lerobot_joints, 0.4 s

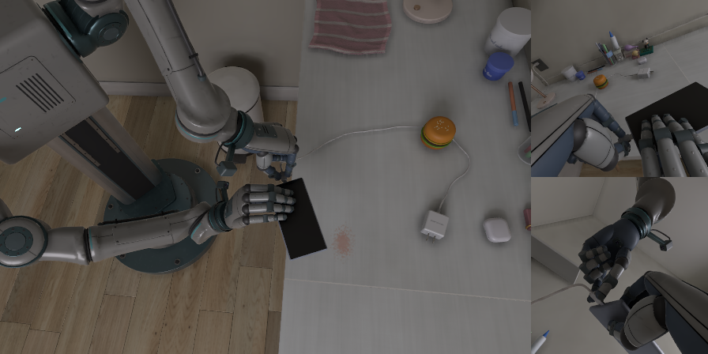R joints 63 -4 79 58 -112 70 -38, 571 282 125, 63 78 -1, 1 0 100, 4, tips 15 37 122, 20 55 119, 4 57 123, -12 58 120, -27 59 108. L joints 162 13 2 119 92 48 -64, 527 303 132, 20 -9 -98, -36 -93 2, 0, tips 15 -40 122, 16 -60 122, 7 -32 70, -8 -29 64, -17 -31 57. Torso joints 680. Camera 768 135 766, -37 20 -91, 63 78 -8
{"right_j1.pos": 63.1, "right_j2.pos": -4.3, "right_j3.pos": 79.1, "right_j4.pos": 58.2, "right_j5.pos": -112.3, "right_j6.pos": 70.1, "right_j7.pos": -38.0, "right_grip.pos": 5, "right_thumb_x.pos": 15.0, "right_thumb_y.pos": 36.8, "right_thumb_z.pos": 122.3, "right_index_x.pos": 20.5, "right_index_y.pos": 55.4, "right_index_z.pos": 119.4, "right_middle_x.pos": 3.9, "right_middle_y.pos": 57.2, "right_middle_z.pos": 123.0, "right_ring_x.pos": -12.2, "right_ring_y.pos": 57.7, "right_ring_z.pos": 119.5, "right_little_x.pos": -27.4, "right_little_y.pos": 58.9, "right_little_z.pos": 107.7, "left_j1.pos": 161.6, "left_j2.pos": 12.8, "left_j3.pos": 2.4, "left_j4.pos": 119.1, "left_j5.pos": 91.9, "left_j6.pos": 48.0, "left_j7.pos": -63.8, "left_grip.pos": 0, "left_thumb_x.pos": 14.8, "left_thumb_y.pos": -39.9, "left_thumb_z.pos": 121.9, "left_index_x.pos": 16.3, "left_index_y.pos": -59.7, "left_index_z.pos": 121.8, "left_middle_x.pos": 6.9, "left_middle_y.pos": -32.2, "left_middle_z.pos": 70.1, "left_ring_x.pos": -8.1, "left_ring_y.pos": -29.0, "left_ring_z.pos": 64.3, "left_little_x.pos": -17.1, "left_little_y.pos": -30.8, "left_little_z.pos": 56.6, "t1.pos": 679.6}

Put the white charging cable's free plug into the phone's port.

{"right_j1.pos": 63.0, "right_j2.pos": -4.3, "right_j3.pos": 79.2, "right_j4.pos": 58.6, "right_j5.pos": -112.4, "right_j6.pos": 70.1, "right_j7.pos": -38.2, "right_grip.pos": 0, "right_thumb_x.pos": 19.8, "right_thumb_y.pos": 55.7, "right_thumb_z.pos": 114.7, "right_index_x.pos": 20.5, "right_index_y.pos": 41.8, "right_index_z.pos": 113.3, "right_middle_x.pos": 3.9, "right_middle_y.pos": 56.4, "right_middle_z.pos": 122.2, "right_ring_x.pos": -12.0, "right_ring_y.pos": 57.7, "right_ring_z.pos": 119.8, "right_little_x.pos": -27.7, "right_little_y.pos": 59.7, "right_little_z.pos": 107.7, "left_j1.pos": 160.3, "left_j2.pos": 12.1, "left_j3.pos": 3.3, "left_j4.pos": 117.6, "left_j5.pos": 93.0, "left_j6.pos": 49.7, "left_j7.pos": -64.4, "left_grip.pos": 0, "left_thumb_x.pos": 25.3, "left_thumb_y.pos": -74.4, "left_thumb_z.pos": 100.6, "left_index_x.pos": 23.2, "left_index_y.pos": -25.2, "left_index_z.pos": 105.3, "left_middle_x.pos": 7.0, "left_middle_y.pos": -32.0, "left_middle_z.pos": 70.3, "left_ring_x.pos": -7.7, "left_ring_y.pos": -28.5, "left_ring_z.pos": 62.3, "left_little_x.pos": -16.7, "left_little_y.pos": -30.5, "left_little_z.pos": 57.7, "t1.pos": 679.7}
